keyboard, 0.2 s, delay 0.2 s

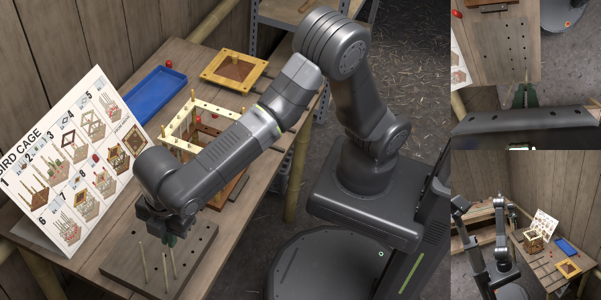R -114 905 557, 0 100 0, 89 0 -45, 6. Base. Camera 1081, 0 75 67, 100 0 0

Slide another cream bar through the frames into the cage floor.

> r23 s1 x6
